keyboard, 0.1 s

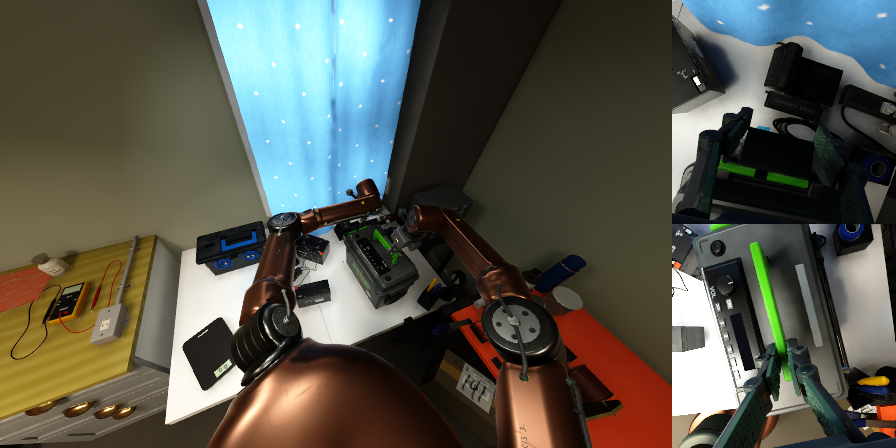R 227 731 521, -12 96 24, 89 0 45, 10. L 93 818 758, -12 96 24, 90 0 45, 80. Camera 1010, 0 74 68, 100 0 0

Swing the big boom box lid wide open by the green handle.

R> x10 L> r1 z22
